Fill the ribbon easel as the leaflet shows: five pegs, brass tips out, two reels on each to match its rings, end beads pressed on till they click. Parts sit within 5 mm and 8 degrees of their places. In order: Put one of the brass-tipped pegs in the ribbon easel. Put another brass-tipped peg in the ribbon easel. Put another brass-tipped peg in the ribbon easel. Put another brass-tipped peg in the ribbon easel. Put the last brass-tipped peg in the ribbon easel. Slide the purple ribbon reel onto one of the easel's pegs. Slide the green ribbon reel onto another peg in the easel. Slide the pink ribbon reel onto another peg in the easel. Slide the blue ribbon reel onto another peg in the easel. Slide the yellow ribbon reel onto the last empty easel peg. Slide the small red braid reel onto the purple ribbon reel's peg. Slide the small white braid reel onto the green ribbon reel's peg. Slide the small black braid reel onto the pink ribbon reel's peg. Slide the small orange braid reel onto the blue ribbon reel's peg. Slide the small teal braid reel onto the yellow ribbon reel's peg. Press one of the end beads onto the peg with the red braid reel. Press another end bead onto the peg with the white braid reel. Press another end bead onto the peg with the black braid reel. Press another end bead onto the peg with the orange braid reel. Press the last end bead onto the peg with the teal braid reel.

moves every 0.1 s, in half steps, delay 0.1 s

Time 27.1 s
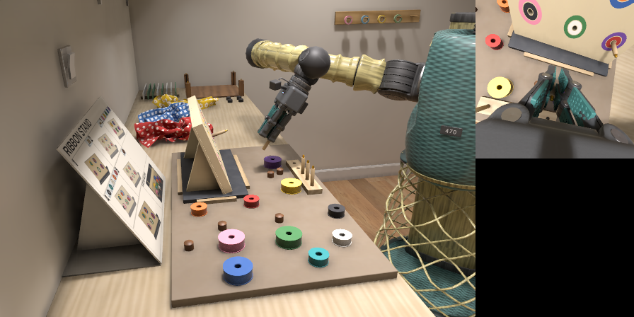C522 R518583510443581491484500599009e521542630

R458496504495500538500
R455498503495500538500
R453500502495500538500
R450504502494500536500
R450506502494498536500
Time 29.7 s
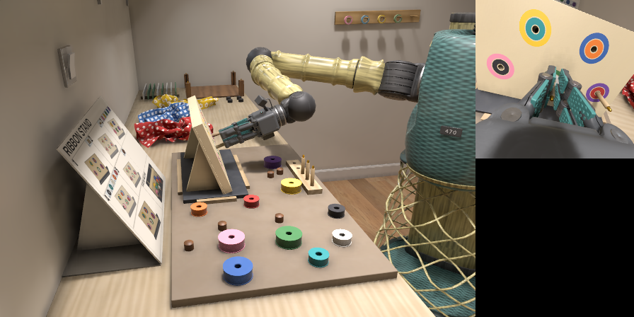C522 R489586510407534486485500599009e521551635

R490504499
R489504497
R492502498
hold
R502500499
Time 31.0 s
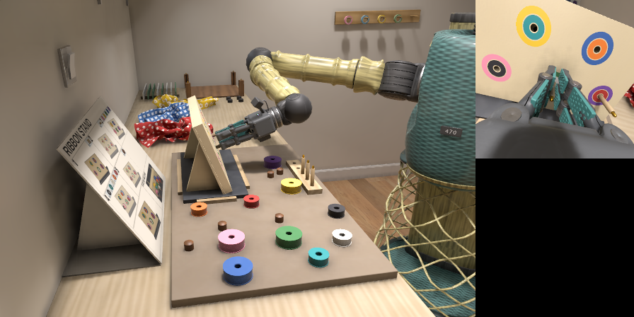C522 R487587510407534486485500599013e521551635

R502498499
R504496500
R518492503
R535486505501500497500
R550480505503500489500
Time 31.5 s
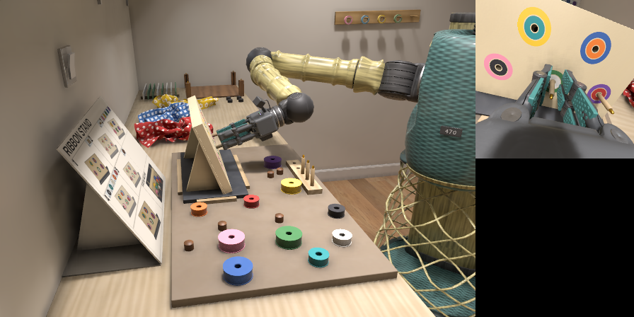C522 R489587510407534486485500599022e521551635

R558476503504500479500
R558476500505500469500
R558480496506500464500
R556484492505500462500
R552486490505502462500
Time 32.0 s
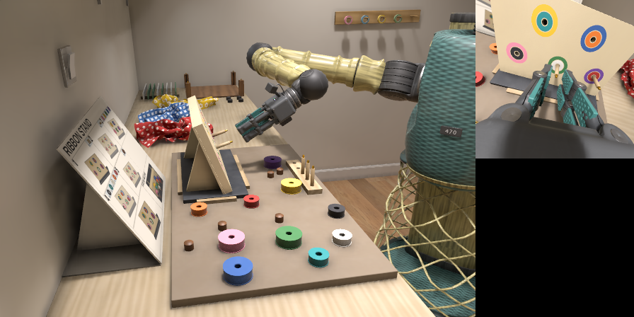C522 R504581510418556487484500599022e522546634

R549488489507502461500
R550490487508500463500
R549494485506500464500e495484475
R546496484505500462500e495490475
R547498481505500462500
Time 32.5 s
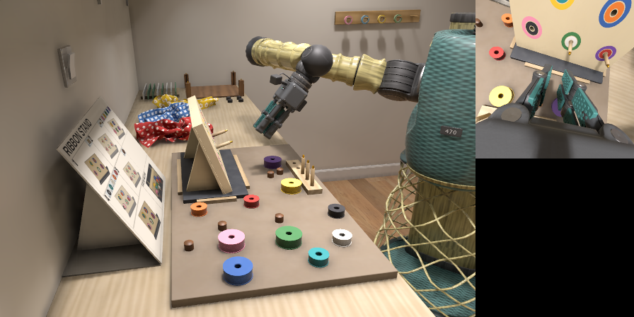C522 R518579507441581491484500599022e521540629

R546500480505500462500
R546502480507502461500
R546504480507502461500
R547508477505500462500
R550512478505500462500e492504470
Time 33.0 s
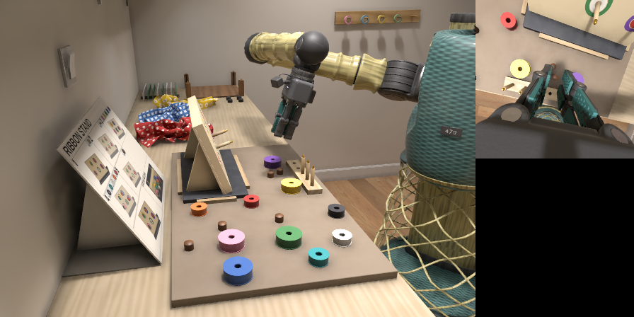C522 R531580502476597497484499599022e519536620

R545518478506500466500e491510473
R535524481503500470500
R523524488503500477500
R511520496501500486500
R503512498500500493500
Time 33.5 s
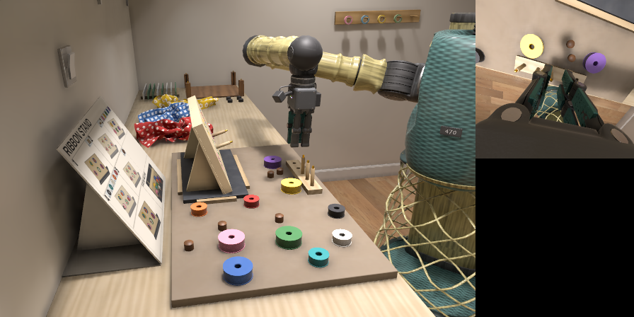C522 R539585498498600500484500599022e518538615

hold
hold
hold
R501516497
R502534496
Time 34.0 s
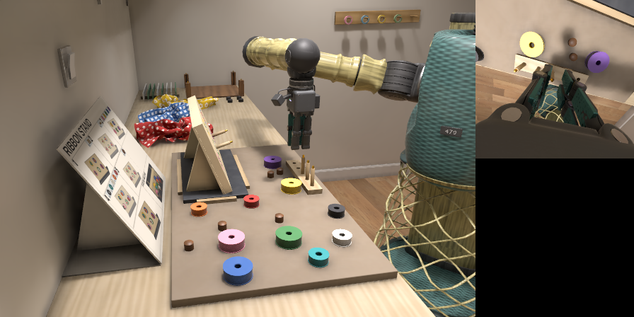C522 R539587498500600500484500599022e517539615

R501542497500502500500
R500542500
R501542502e497520499
R502540499e496524500
R502532499e498514504
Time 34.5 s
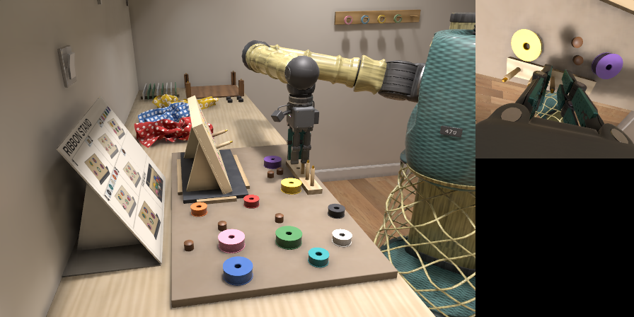C522 R539599497500600500485500599022e516544615

R502522499e499506503
R502510499
hold
hold
hold
R501498502500500500478
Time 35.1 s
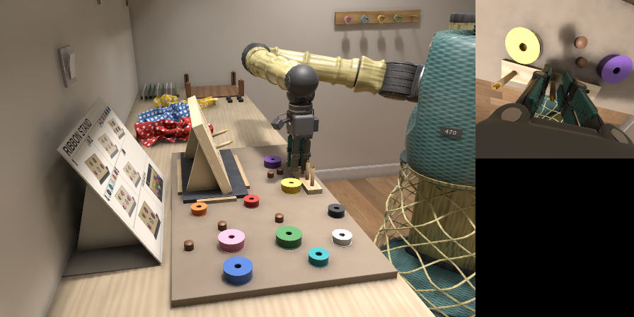C522 R539602497500600500485500599022e516544615

hold
hold
R502500499
R502492499
R502478499
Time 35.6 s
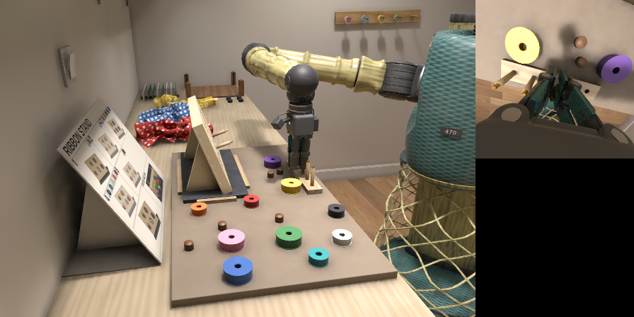C522 R539602497500600500485500599009e516544615

R496462498500500507500
R490450494499500517500
R481448491496498525500e502478492
R469456486494498534500e501482490
R460466484494500536500
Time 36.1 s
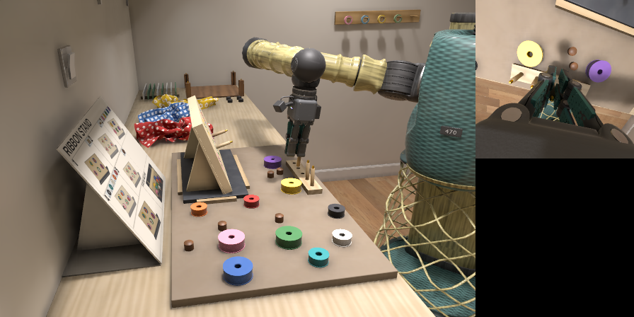C522 R536590496486599498484500599009e517540614

R459472485494500536500
R461478486495500538500
R463482485495500538500
R463486485495500538500
R461488486495500538500e499498487
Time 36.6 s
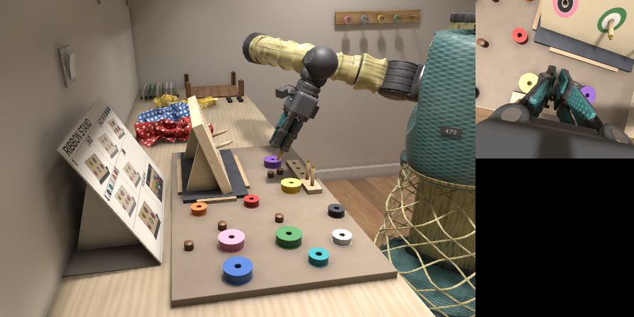C522 R524584492451587493485500599009e517534610

R462492487495500538500
R461494486495500538500
R460494484495500538500
R460496484494498536500
R456500484494498536500
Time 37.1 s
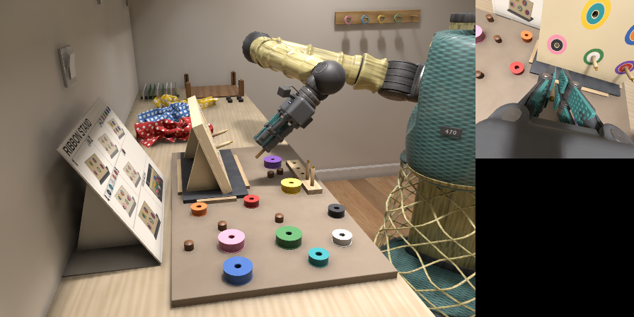C522 R514582488427567489485499599009e517534607

R452502486495500538500e495514487
R451506485494500536500
R454508485494498534500
R461508488496498525500
R471510494497500518500
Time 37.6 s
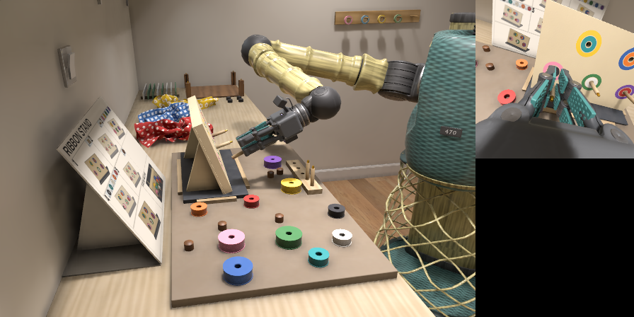C522 R500583484409539486484499599009e516537604

R484508496499500510500
R495504499
R500500500
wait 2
R499500498499500503500
R495502499
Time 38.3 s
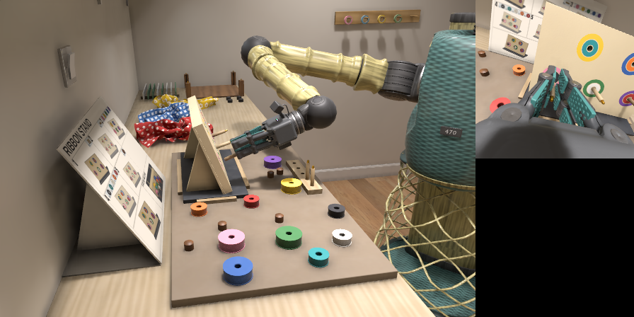C522 R498584484407535486484499599009e516538603

R492504498
R489502497
R491502496
R492502498
hold
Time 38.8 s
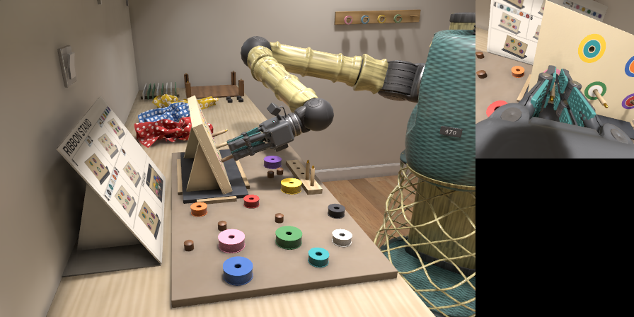C522 R495585483407534486484499599009e516538603

R497500499
R496500498
R494502497
R492504498
R490504499
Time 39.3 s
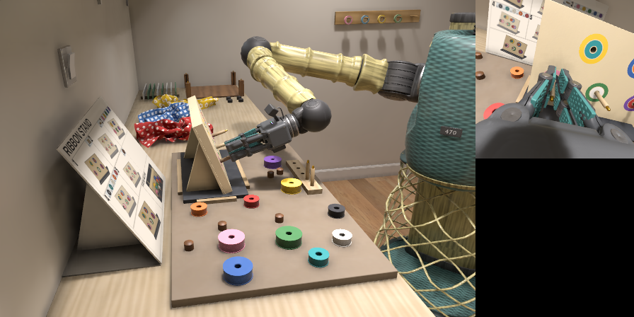C522 R494586483407534486485499599009e516538603

R490504499
R490502499
R490502499
R492504498
R496502498
